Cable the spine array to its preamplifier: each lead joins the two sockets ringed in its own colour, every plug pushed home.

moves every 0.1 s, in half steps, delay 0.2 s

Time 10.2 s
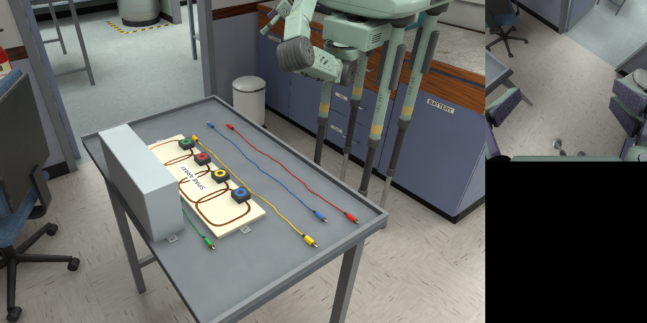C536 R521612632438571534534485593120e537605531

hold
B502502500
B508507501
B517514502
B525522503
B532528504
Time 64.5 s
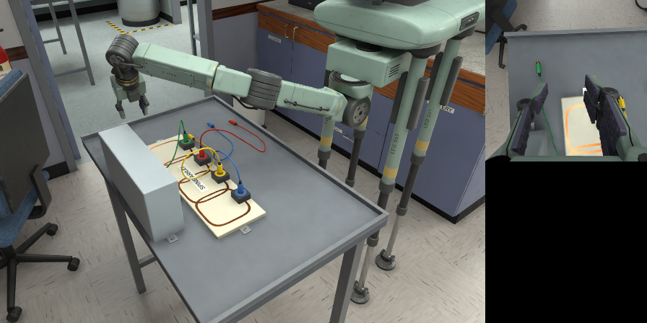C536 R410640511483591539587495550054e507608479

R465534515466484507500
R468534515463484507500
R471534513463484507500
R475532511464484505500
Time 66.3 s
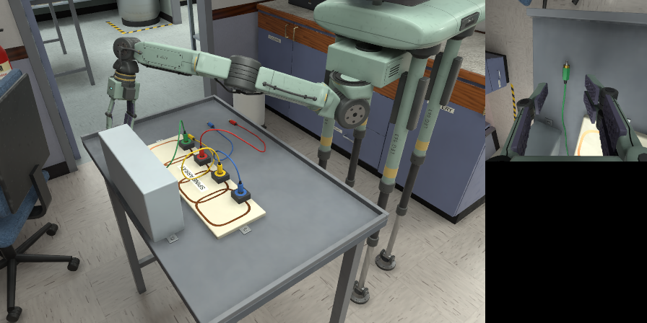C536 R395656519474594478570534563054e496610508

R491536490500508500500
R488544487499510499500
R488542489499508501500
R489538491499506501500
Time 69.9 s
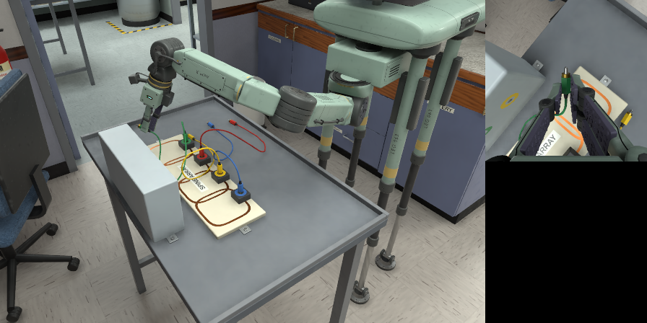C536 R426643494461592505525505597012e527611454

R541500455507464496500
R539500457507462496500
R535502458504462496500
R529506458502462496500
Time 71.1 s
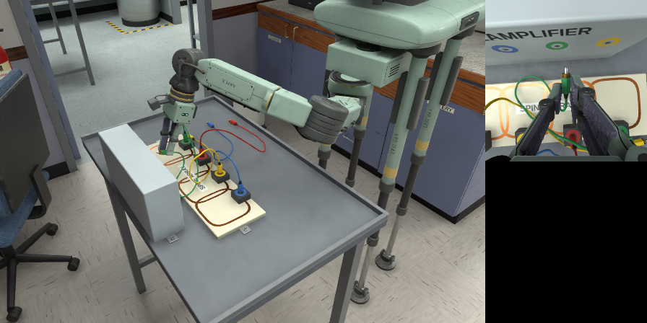C536 R444647468469593482448499585012e543612443

hold
hold
R493496495508500488500
R486490491515500478500
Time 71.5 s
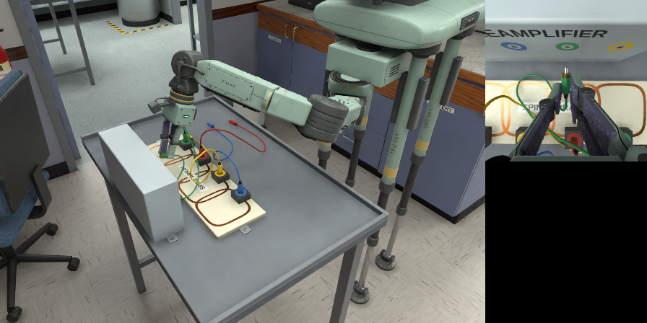C536 R445648467470593479443500582012e543611443

R481488490518500473500
R482490489518500473500
R482490489518500473500
R482492489517500474500
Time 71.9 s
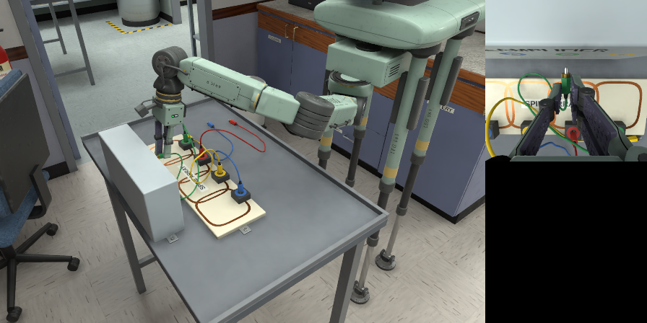C536 R442646465486598490444500583012e536611447

R486494494509500483500
R492498494503500494500
R495498494
R492498494
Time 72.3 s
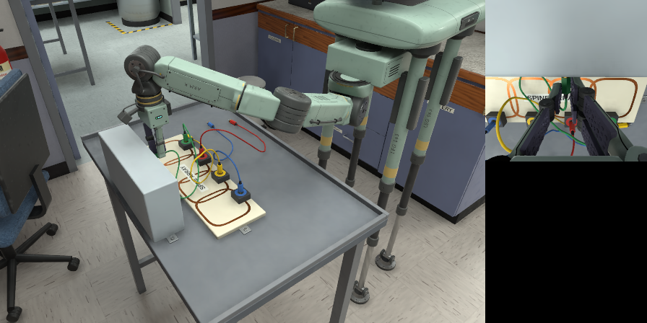C536 R439645463501600500444500583012e524612456

R488500492499500501500
R486500488
R482502486497500506500
R481502485495500507500
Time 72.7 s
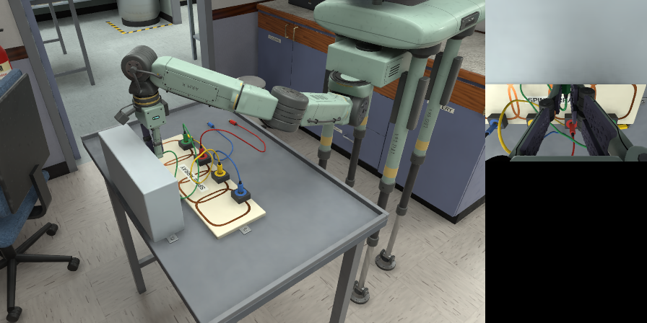C536 R437644462501600500444500583012e522612457

hold
R486502488
hold
hold
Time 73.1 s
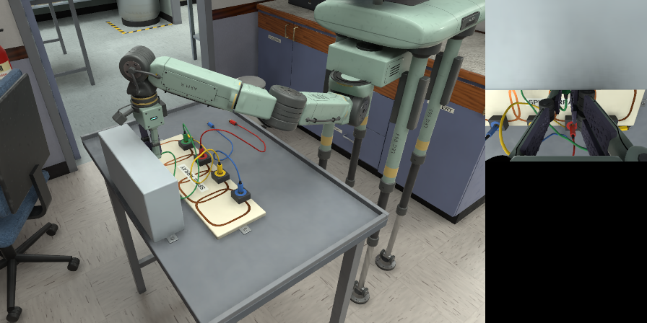C536 R436645461501600500444500583012e521612458

R495500494498498504500
R501500499500498500500
R503500500
R501500499500500500516
hold
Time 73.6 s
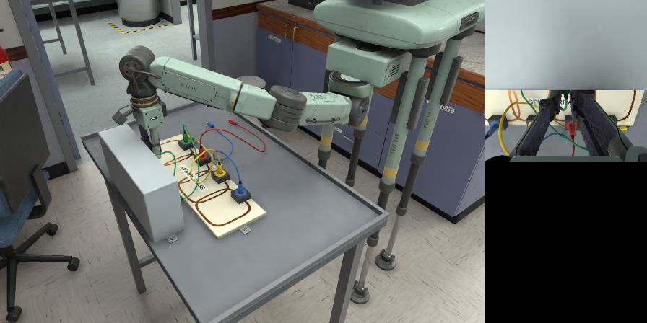C536 R436644461501600500444500583012e521612458

hold
hold
hold
hold
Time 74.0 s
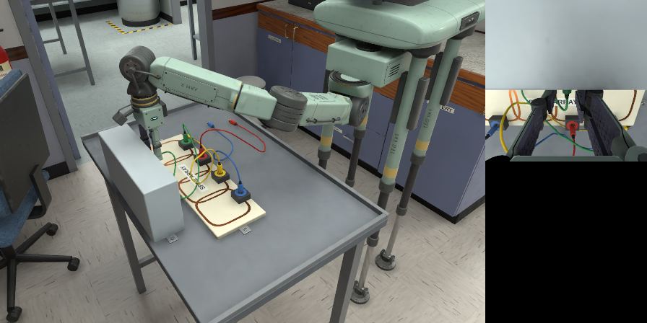C536 R436644461500600500444500583028e522612458

R506482503499500501500
R514464509497504506500
R523452520491510514500
R532454530486518521500
R542458540488524522500
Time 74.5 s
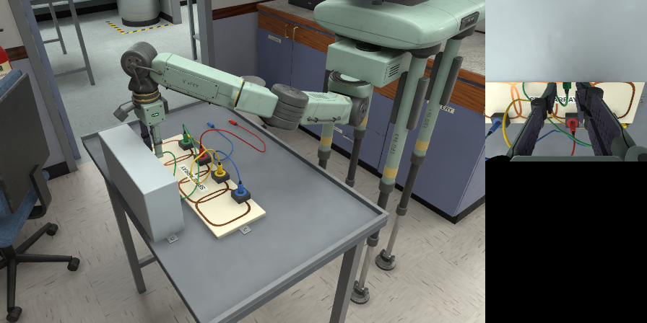C536 R438641462499600499445500583028e523610457

R550462552489528521526
R552468564491530517500
R554474572492534512500
R555484579494536508500e533500483
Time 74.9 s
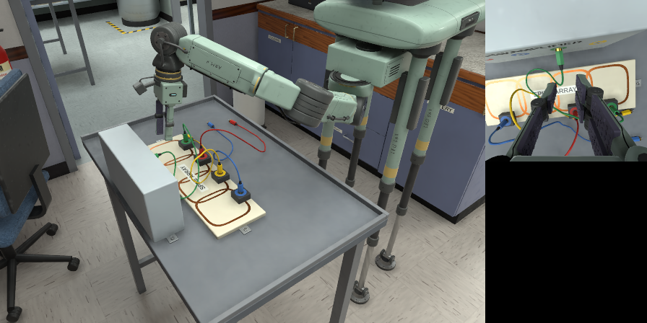C536 R446632470483598491459501591030e537605450

R557492584495538507500
R556498586497538506500
R554502586497536503500
R553510589497536500500
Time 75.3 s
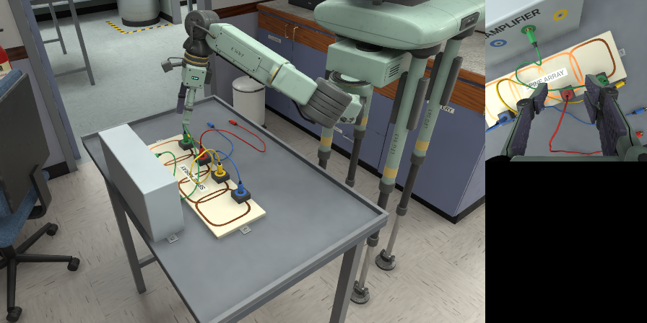C536 R458628487472596491483505598054e545603447

R555516593499538499500
R553520592499538499500e480514502
R552524593497538497500
R549530590494538497500
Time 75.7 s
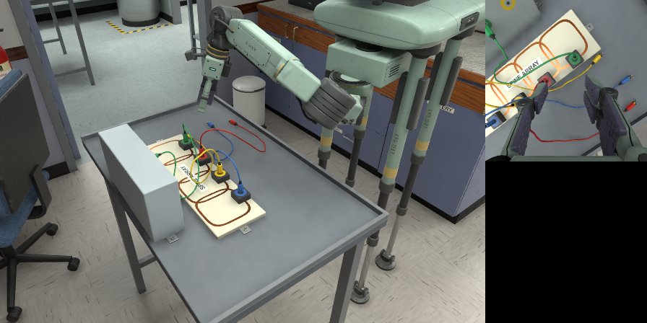C536 R469630505469595496509508599054e546604446

R548534589492538497500
R546538587490536495500
R544542584489534494500
R541548579485532492500e433506545
